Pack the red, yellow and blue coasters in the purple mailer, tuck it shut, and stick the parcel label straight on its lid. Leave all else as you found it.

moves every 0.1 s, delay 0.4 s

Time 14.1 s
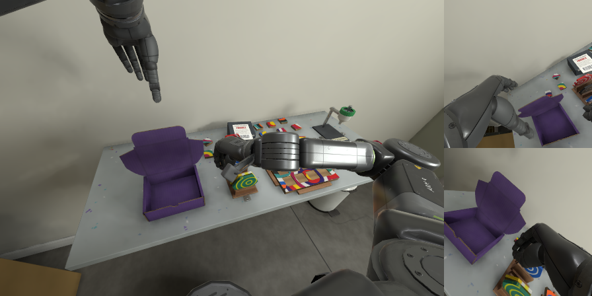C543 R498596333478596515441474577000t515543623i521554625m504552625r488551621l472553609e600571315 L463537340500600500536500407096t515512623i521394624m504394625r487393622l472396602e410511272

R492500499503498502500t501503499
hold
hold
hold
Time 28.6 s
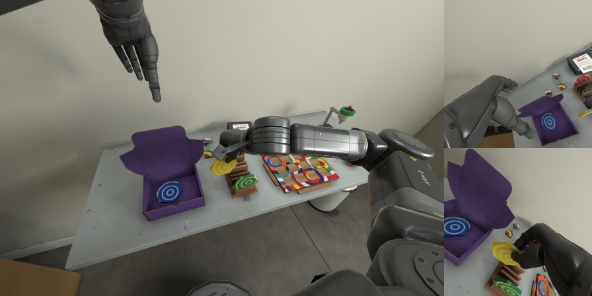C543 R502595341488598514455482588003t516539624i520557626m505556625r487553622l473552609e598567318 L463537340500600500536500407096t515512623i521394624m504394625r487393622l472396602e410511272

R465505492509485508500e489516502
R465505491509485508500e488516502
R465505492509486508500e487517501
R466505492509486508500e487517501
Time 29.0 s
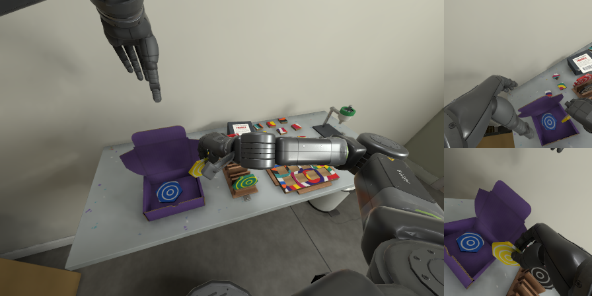C543 R484596338472593522439465571003t516539624i520557626m505556625r487553622l473552609e590573321 L463537340500600500536500407096t515512623i521394624m504394625r487393622l472396602e410511272

R466506492509486508500e486515501
R468506493508486507500e487515500
R473503494507488506500e488513500
R481503495505492505500e492510500
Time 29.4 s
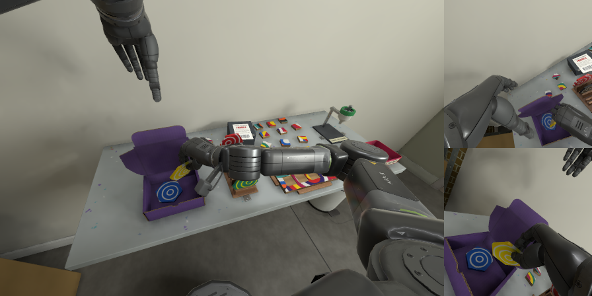C543 R471598336459587526432451555003t516539624i520557626m505556625r487553622l473552609e586578322 L463537340500600500536500407096t515512623i521394624m504394625r487393622l472396602e410511272

R490501497503496503500e495506500
R496499499t499517494m500496499r501497499 L500498498
hold
hold
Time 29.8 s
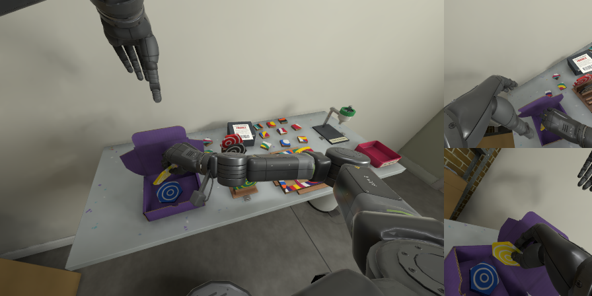C543 R459600334447580526428440536003t516539624i520557626m505556625r487553622l473552609e581584322 L463537340500600500536500407096t515512623i521394624m504394625r487393622l472396602e410511272

hold
R499506499
R499514500
R499525500500499500500
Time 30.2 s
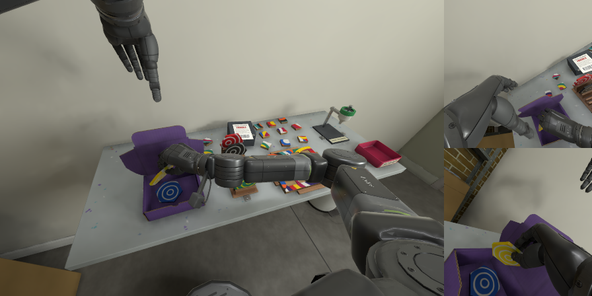C543 R457600333445579526429439534003t516538625i520557626m504556625r488553622l473552609e579585322 L463537340500600500536500407096t515512623i521394624m504394625r487393622l472396602e410511272

R500530500
R500529499
R500521499t499513496i500491497m500497499r500498499
R499514499499500496500t500504499i500497499m500499500r500499500
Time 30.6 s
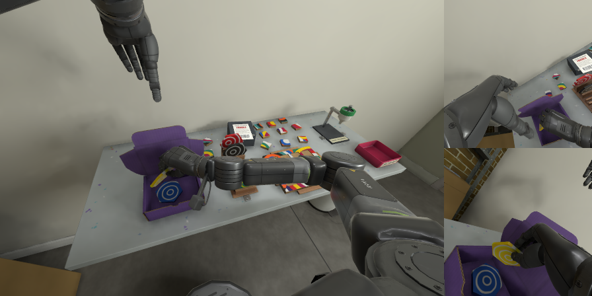C543 R457606334444579526429439534003t516538625i520557626m504556625r488553622l473552609e580589321 L463537340500600500536500407096t515512623i521394624m504394625r487393622l472396602e410511272

R499509499497500492500t500499500i500501500m500501500r500501500
R502509498495500488500i500502500m500502500r500502500l500502500
R506513496493500486500t500499499i500503500m500503500r500503500l500503500
R508515495493500486500t500499499i500503500m500503500r500503500l500504500e494480512
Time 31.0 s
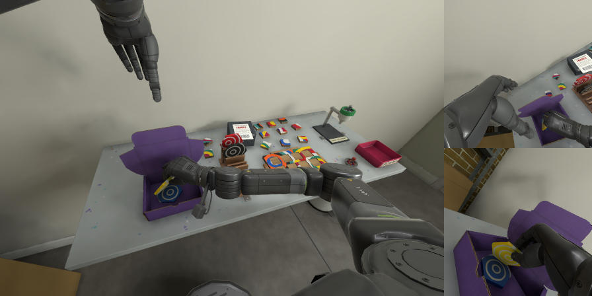C543 R457616334446580525427440534004t516537625i521557626m504556626r487553622l473552609e580594318 L463537340500600500536500407096t515512623i521394624m504394625r487393622l472396602e410511272

R508515495494500487500t500495499i500506500m500506500r500504500l500506500e494483510
R507514495495500489500t500490499i500511499m500512499r500511500l500510500e494487508
R506511495495500490500t499487499i500515499m500514499r500513500l498515501
R507506495497500493500i500509500l500510501
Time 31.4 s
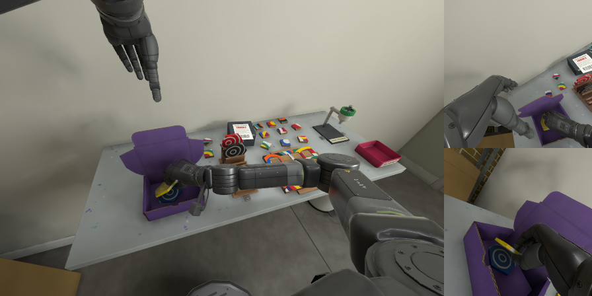C543 R459620333458589519419454537009t516534625i521559626m504558625r487555622l473554609e578589322 L463537340500600500536500407096t515512623i521394624m504394625r487393622l472396602e410511272

R507502495498500495500t500496500i500503500m500503500r500508500l500510500
Rt500501500
R502499498i500498500m500498501
Rl500501500
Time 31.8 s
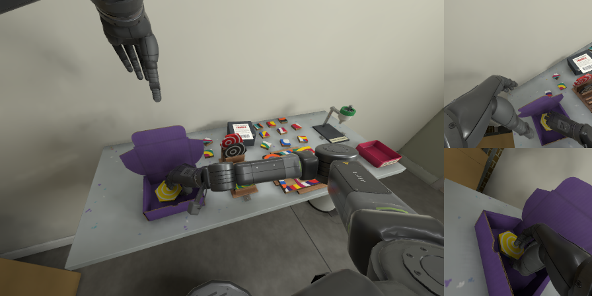C543 R463626331472595513414470540034t515522624i521572625m504572625r487566622l472568610e576583325 L463537340500600500536500407096t515512623i521394624m504394625r487393622l472396602e410511272

hold
R499499499
hold
R499498499t500502500i500498500m500497500r500497500l500497500
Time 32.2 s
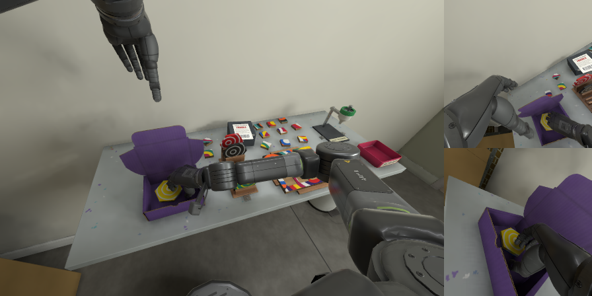C543 R465627330475596512413473541035t515522624i521572625m504572626r487572622l472575609e576581325 L463537340500600500536500407096t515512623i521394624m504394625r487393622l472396602e410511272

R500492499t500504500i500495500m500495500r500495500l500495500
R501484500500501500500m500494500r500495500l500495500
R506471503501503500500t500504500i500495500m500494500r500495500l500495500
R514461507501507500500t500503500i500496500r500496500l500496500
R526459513501512501500t500503500
R535463519501516501500t500503500e527478494
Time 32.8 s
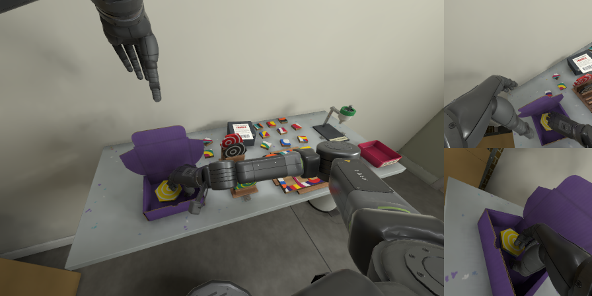C543 R465625330475596512413473541029t515524624i521568625m504568626r487569622l472571609e576581325 L463537340500600500536500407096t515512623i521394624m504394625r487393622l472396602e410511272

R541467523501519501500t500501500i500499500m500499500
R542469526501520501500t500507499i500496499m500498499
R540473529501520501500t499500500i500499500m500499500
R539474534502521500500t500505499i500497499m500499499
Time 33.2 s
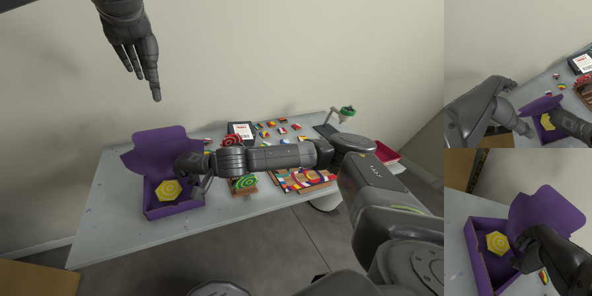C543 R474609336476596517420471553021t515528624i521564625m504564626r487564622l472566609e584573325 L463537340500600500536500407096t515512623i521394624m504394625r487393622l472396602e410511272

R537477537501520500500t500498501i500502501m500501501
R536479540501520501500m500501500e516487491
R534481542502519501500t500498501e512488493
R532483542502519501500
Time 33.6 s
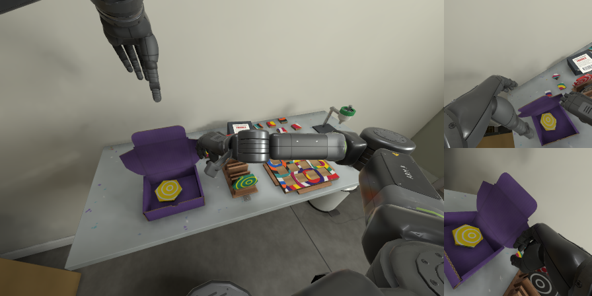C543 R491598349480595524439469573016t515531624i521561625m504562625r487564622l472566609e594566320 L463537340500600500536500407096t515512623i521394624m504394625r487393622l472396602e410511272

R527488537501516500500
R521496530501513500500
R512512518501508500500
R506526508501504500500
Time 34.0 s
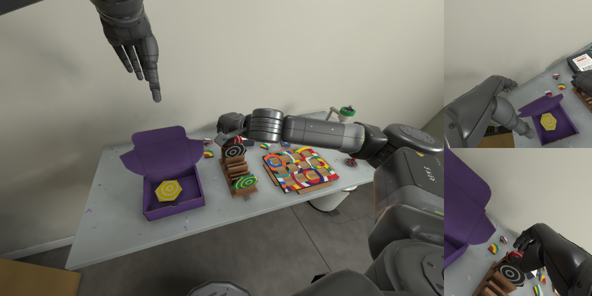C543 R504591364486594530459467585018t515530625i521563626m504563625r487564622l472566609e599563318 L463537340500600500536500407096t515512623i521394624m504394625r487393622l472396602e410511272

R501528500
R500519498
R499509498
hold
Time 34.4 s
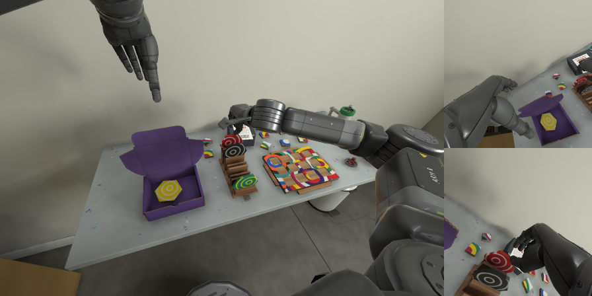C543 R512593375490594532473466590018t515530625i521563626m504563625r487564622l472566609e600563317 L463537340500600500536500407096t515512623i521394624m504394625r487393622l472396602e410511272

R499499499
hold
hold
R500499499t500506500i500494500m500495500r500495500l500494500 L499500499t500495501i500505501m500506500r500506500l500504502
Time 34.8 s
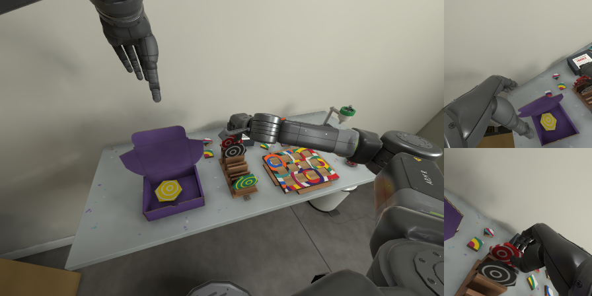C543 R512600375490594533473466590018t515530625i521563626m504563625r487564622l472566609e600566316 L463537340500600500536500407096t515512623i521394624m504394625r487393622l472396602e410511272

R500500499 L499501499t500489501i500511501m500511500r500511500l500508504
R500501499t500506500i500493500m500495500r500495500l501494500 L498502499501501500500t500489501i500512501m500512500r500512500l500508504
Rt500505500i500493500m500495500r500495500l501494500 L498503499t500488500i500512500m500512500r500512500
Rt500501500i500496500m500495500r500495500l500494500 L497505500501502500500t500488500i500511500m500512500r500512500l501506503
R499497498t500503499i500496499m500499500r500493500l500494500 L497508501501502500500t500488500i500511500m500512500r500512500l501510503
R499492499499500500500t501511496i500493497m500499499r500494500 L496510502502503501500t500487500i500511500m500512500r500512500l500514502
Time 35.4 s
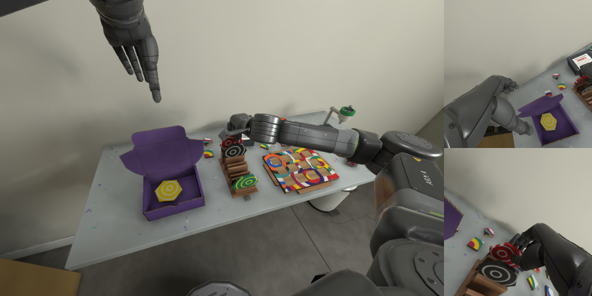C543 R512600375490594533473466590009t515535625i521558626m504559625r487560622l472561609e600566316 L463537340500600500536500407087t515504624i521403626m504402625r488401622l472401605e410511272

R499484499498500499500t502518493i500491496m500498498 L495511502502503501500t500489500i500511500m500512500r500512500l500514501
R499468499497500499500t502519493i499490496m500497498r500498500e496485505 L494512502503503500500t500490500i500512500m500512500r500512500l500511500
R498456497496500499500i499488496m500495498l500499500e494479507 L494514502503503500500t500491500i500512500m500512500r500512500l500511500
R492454490497497500500t501517494 L494516502503504501500t500491500i500506500m500505500r500505500l500509500
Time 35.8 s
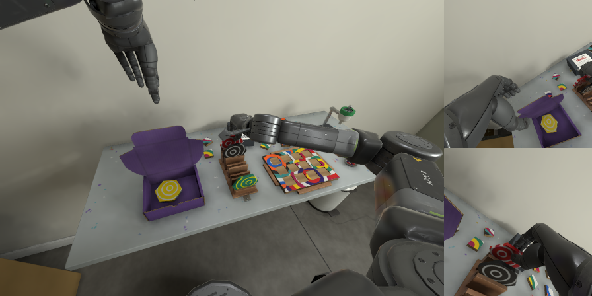C543 R512600375490594532473466590006t515535625i521556626m504557626r487553622l472554610e600566316 L462540341499600501534501406058t515490624i521417626m504417625r488416622l473411609e408513272

R485463479499493501500i499488495m500495498r500498499 L493517503503505501500t500497500i500504500m500504500r500504500l500504500
R476476466502488503500 L493517504503505500500t500496500l500503500
R470490456505484504500 L493518504503505500500t500498499i500503499
R466499452506482505500 L493518504503505501500t500492498i500505499m500503499
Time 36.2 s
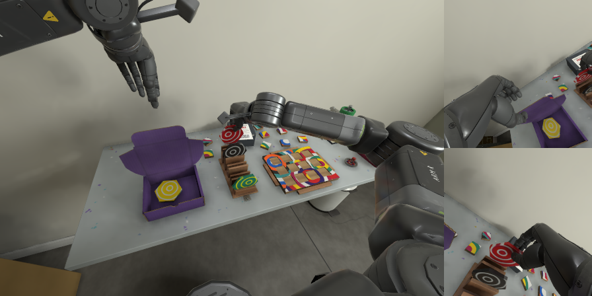C543 R512587375491596528473471592004t516538624i521556626m504557625r487551622l472553610e599561318 L460546343499600505529505405031t515478625i521432626m504432625r488431622l472427609e404516272

R465503453507482506500e498507501 L493517504504504501500t500499500i500501500m500501500
R463507458507482506500e493509504 L494516503503504500500i500499501
R461512462507482506500 L494515503503504500500m500499500
R458516468506481506500 L494514503503503500500i500499500
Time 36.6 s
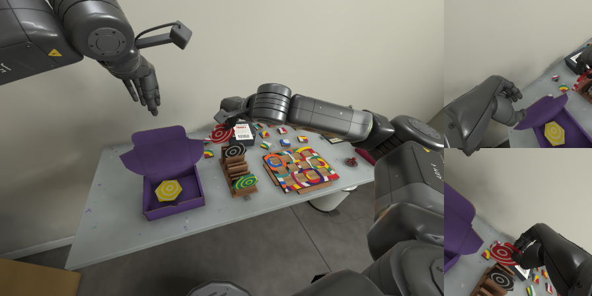C543 R502579360482594529458466584003t515537624i521555626m504556625r487551622l472552609e598559319 L457553345498600509522509403023t515473624i521435625m504434625r488433622l472432609e400521271

R457520473506481506500 L495512502502503501500
R456525479507482506500 L496510501502503501500
R456528483507482506500e478528505 L496508501
R459528486506483506500e479526503 L497506500502502500500
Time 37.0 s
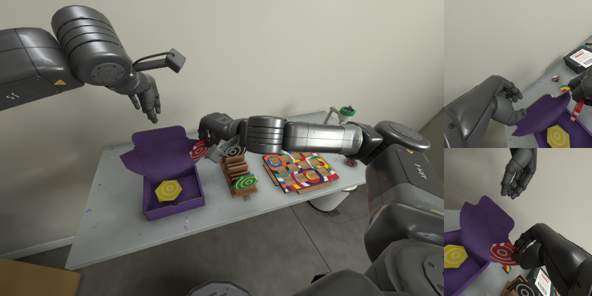C543 R486583345467589532442454567003t515537624i521555626m504556625r487551622l472552609e595563321 L455560347498599514517514402022t515472624i521435626m504435625r488434622l472432609e396526271

R463525488505485505500e480523502 L498504500
R474518491504490504500e485518501 L498503500
R484509495503494503500
R493504497
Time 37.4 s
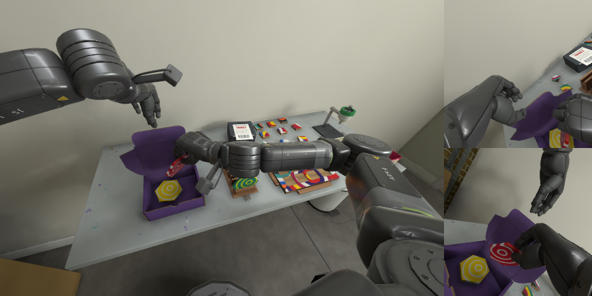C543 R468593337452583529431444546003t515537624i521555626m504556625r487551622l472552609e587574323 L453565348498599516513516402023t515472624i521435625m504434625r488434622l472432609e393529270

hold
R500499499500500500500 L500499499
hold
hold
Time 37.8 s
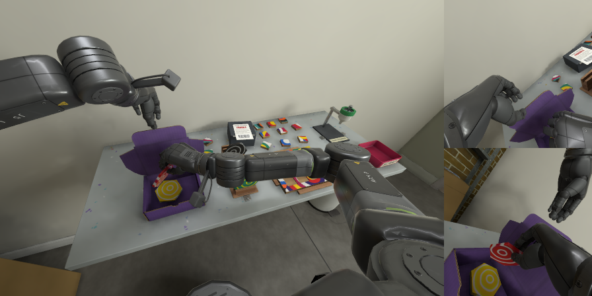C543 R457600333444579526429439534003t515537624i521555626m504556625r487551622l472552609e580581324 L453566349498599517512517402023t515472624i521435625m504434625r488434622l472432609e393530270

hold
L500499498
L500498497
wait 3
R499505499 L500501499
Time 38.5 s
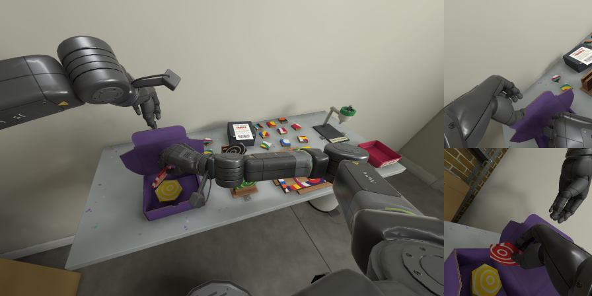C543 R457600333444579526429439534003t515537624i521555626m504556625r487551622l472552609e580581324 L453566349498599517512517402023t515472624i521435625m504434625r488434622l472432609e393530270

R498511499 L500503499
R498520499 L500508499
R499526499 L500511498
R500525498 L500513498
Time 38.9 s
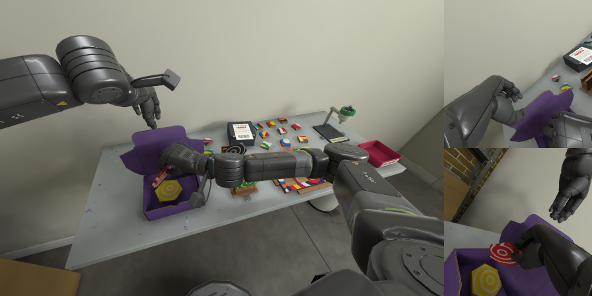C543 R457601334444579526429439534003t515537624i521555626m504556625r487551622l472552609e580582324 L453566349498598517512517402023t515472624i521435625m504434625r488434622l472432609e393530270

R500519499t500513495i499492497m500497498 L500512498
R500512499499500496500t500505498i500497499m500499499r500499500 L500510499
R500510499496500492500t500499500i500501500m500501500r500501500l500501500 L500507499t500497500i500503500m500502500r500503500l500503500
R502510498494500488500t500499500i500502500m500502501r500502500l500502500 L500504499501501500500t500495500i500505500m500504500r500505500l500505500
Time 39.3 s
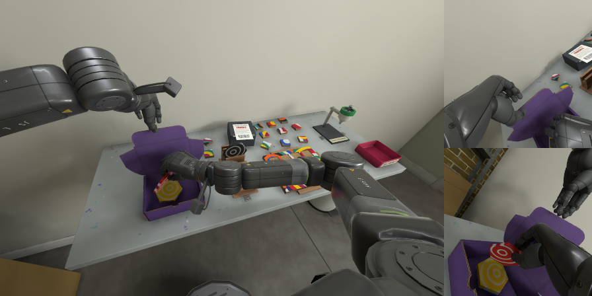C543 R457611333445579526429439534003t515537624i521555626m504556625r487551622l472552609e580589321 L453570348498599517512517402023t515472624i521435625m504434625r488434622l472432609e392532270

R506513497494500486500t500499500i500503500m500503501r500503500l500503500 L500502498502501500500i500505500m500504500r500505500l500506500
R508514495494500486500t500499500i500503500m500503500r500503500l500503500e494478511 L500501498503500500500t500496500i500506500m500504500r500505500l500506500
R509515494494500487500t500496500i500507500m500506500r500503499l501506500 L500500498503500500500t500496500i500506500m500504500r500505500l500506500
R508514495495500489500t500491499i500513500m500510500r500515500l500512500 L500500498503500501500t500496500i500506500m500504500r500505500l500506500
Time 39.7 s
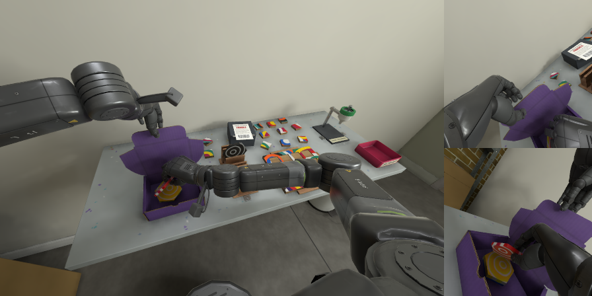C543 R457615333450583523425445536006t515535625i521556626m504556625r487551622l472553609e579588322 L453574349498598517512517402020t515471624i521436626m504435625r488435622l472433609e392534270

R507511496495500491500t500487498i500515499m500512500r500518499l500516500 L500501498t500496500i500506500m500505500r500505500l500506500
R507506496497500493500t500490499i500510499r502512499 L500501498502500500500t500496500i500506500m500505500r500505500l501505500
R507502496498500495500t500496500i500503500r501507500l500509500 L500501499502500500500t500496500i500503499m500505500r500505500
R505501496 L500501499502500500500t500501500i500501499m500505500
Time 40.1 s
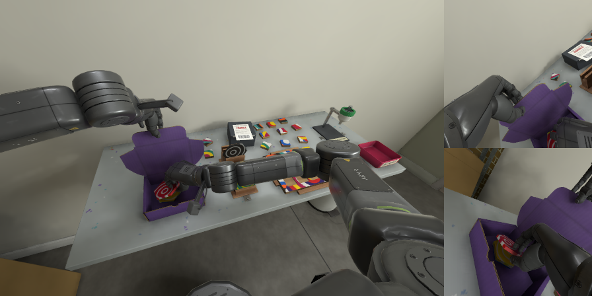C543 R461622332467593516416463540017t515530625i521561626m504562625r487556622l473558609e576581326 L453575349498598521511521403009t515466624i521443626m504440625r488442622l472441610e391535270

Rt500502500 Lt500496499i500505499m500500499r500505500l500503500
Ri500499500 Lt501490496i499509497m500500499r500505500l500504500
Rt500501500 L500500499t501484494i499512496m500501498
Lt502482493i499513495
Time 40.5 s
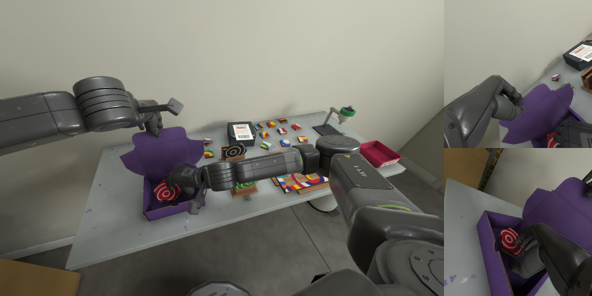C543 R464625330475596512413472541038t515520624i521573625m504572625r488572621l473573610e575578327 L453575348497597524511524404001t515463625i521446626m504446625r488448622l473447610e390536269

R500495500500498502500t500504500i500495500m500495500r500495500l500496500 Lt502476490i498517493m500504498r501504498
R499490500499494505500 Lt503472487i497520491m500505498r501505497
R495489502498490508500t500504500i500495500m500495500r500495500 Li498521491
R487495504497487511500t500503500r500497500l500497500 Lt504472487r501505497
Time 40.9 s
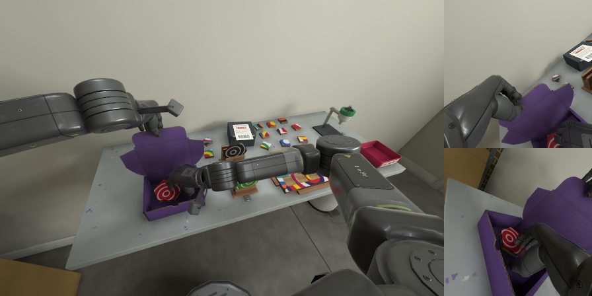C543 R464625330475596512413472541036t515522624i521572625m504572625r487573622l472575610e575577327 L453575349497597524511524404000t516461624i522447626m504448624r487452622l473451610e390536269

R481500506497486512500
R479502507497485513500t501509498i500494499m500497499 Lm501504498
R484502506498489511500t499500500i500499500m501500500 L500500497503500501500
R492505503499494506500t500506499i500496499m500498500 L501501494509500501500
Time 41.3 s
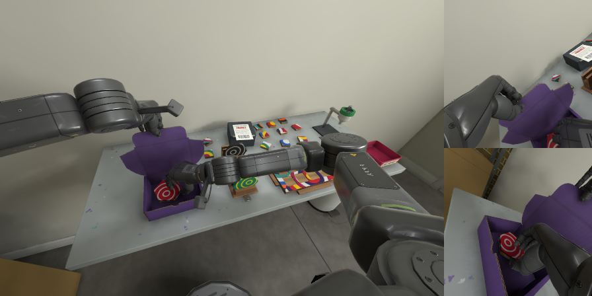C543 R463622331467594507412466533026t515526624i521567625m504567625r487567622l472571610e578576327 L453575349497597524511524404000t516460624i522447626m504449624r487452622l473451610e390536269

R498506499500498502500t499497501i500503500m500501500 L502502492513500502500
R500504498 L502504492515500502500
R500502499i500503501m500501500 L501506494514500502500
Rt500496501 L500508497512500501500
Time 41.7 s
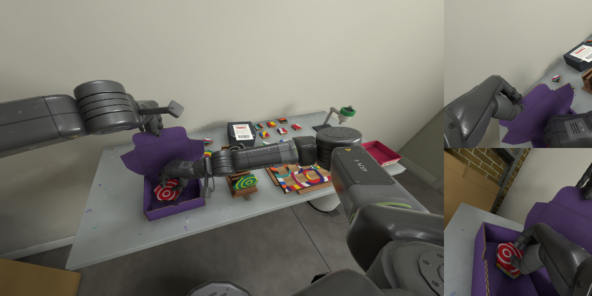C543 R455623333452588497414453519020t515530623i521564625m504565625r488566622l472569610e575572329 L453575348497596527511527404000t516460624i522447626m504449623r487452622l473451610e390536269

Rt500495501 L499511501510500501500
Rt500494502 L498515505508500501500
Rt499493502 L497519506507500501500
L497522507506500501500
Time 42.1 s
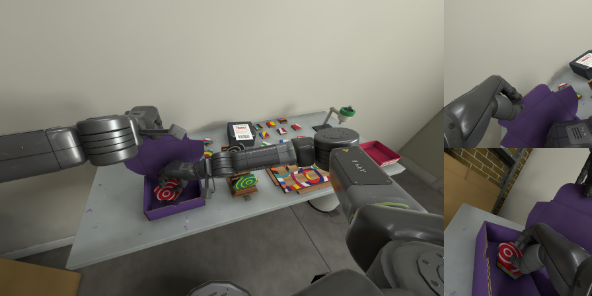C543 R454625333451587497414452518020t515531623i521566625m504566625r488566622l472569610e574573329 L453576347495589545510545412000t516460624i522447626m505449623r487452621l473451610e387540268

Rt499492502 L505524507504501500500t503472486i497520491r501504498e507495507
L509522507503502499500e524451511
Rt499492501 L504519505503501499500t502477490i498515494m500503499r501502499e541417510
R502503500t498491501 L506522501500501499500t501491497i499505498m500502499r500502500e571404511
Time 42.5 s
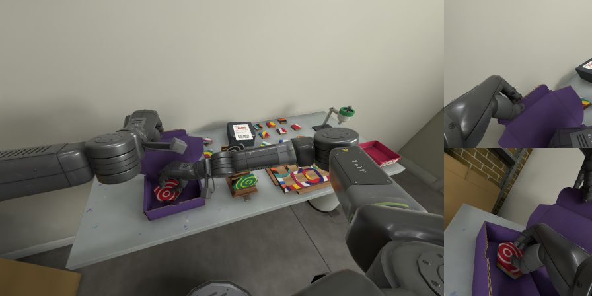C543 R454624333451587497414452518020t516531624i521566626m504566625r488566622l472569610e573573330 L453578349493583556510556418000t516460624i522447626m505449623r487452621l473451610e386544268

L498520500499499500500t501500500i500499500m500501500r500501500l500499500e597409507
R504499501t497491501 L490510497498498501500t500499499m500501499r500501499l500498500e584434499
R506492501 L488499493t501497498i500498500m500500499r501500499l500497500e539467491
R511480501500501499500t497491501 L496490485496498499500t500498499i500498500m500499500r500499499l500497500e499485487
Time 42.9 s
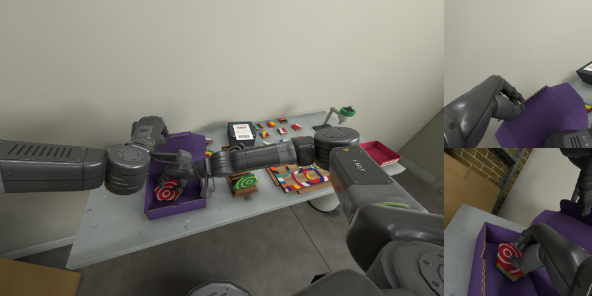C543 R454624333451587496414452518021t516530624i521566626m504566625r488566622l472569610e574573330 L455583352494578563509563423000t516462624i523447627m504447624r487450622l473451610e395528271

R518469500499502500500t498496500 L501484478495499498500t500502499i500491501m500495500r500497499l500493500e481491482
R533464502496506501500t500502500 L501478473494500499500t499509499i499491498m500490500r499485501l500488500e471489475
R547473501493511501500t501506499 L496477470494500499500t499508500i499489498m500489501r500485500l500488500e466492470
R555478502490514501500t501506499 L490477473494500497500t499505500i499493498m500493501r501488500l501493500e459497467
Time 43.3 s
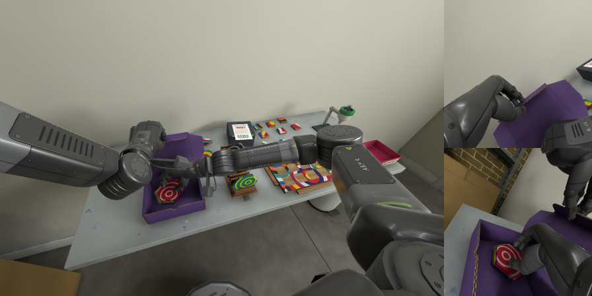C543 R456621333451587496414453519029t514522625i521566626m504566625r488566622l472569610e575569329 L452584349493578562509562422006t516466625i522444627m504445624r487449621l473448609e421500269

R557482503489515501500 L484481477494499495500i500498500m500498501l500494500e454505467
R550481505489515501500t501502500 L476485484493498490500t500499500m500500501e448516466
R543481506489515501500 L469490488493497485500r500500501e445526464
R530479507489516501500 L465492492494496482500e448532464
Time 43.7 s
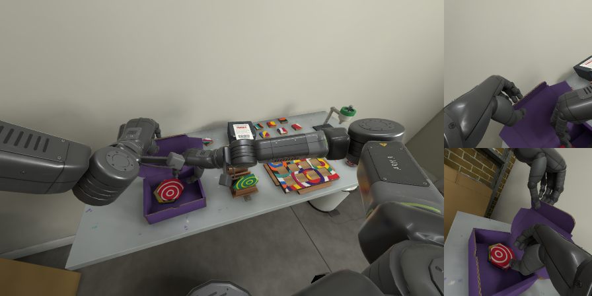C543 R471610334450587496417453531026t514525625i521566626m504566625r488566622l472569610e588563324 L452577339494583556510556418023t515473624i521434625m504435624r487435622l473436609e413498261

R520479510488516501500 L465493494494495482500r500501500e454535465
R510478512488516502500 L467495497494495482500e464533469
R504477514488516502500 L469499501493496482500e473530474
R500477514489516501500 L472502507494496482500e482523482
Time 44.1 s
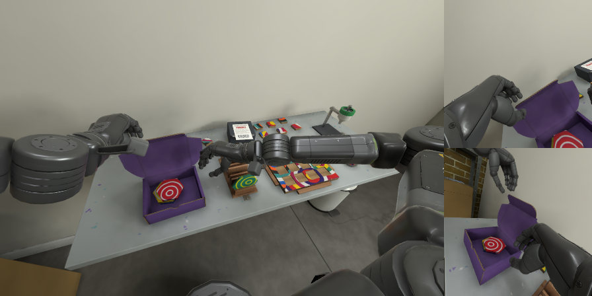C543 R491602337447585494427458555024t515527624i521566626m504566625r488566622l472569610e607559311 L443572333506588548521546414023t515472624i521434625m504434625r488433622l473432610e392503247

R498479514489516501500 L474505512494496482500
R496482516489516502500 L476508514494495482500e492516496
R494486517489516502500e488494513 L478511514494495482500e491519499
R491491519489516501500 L484521510494496483500e492521502
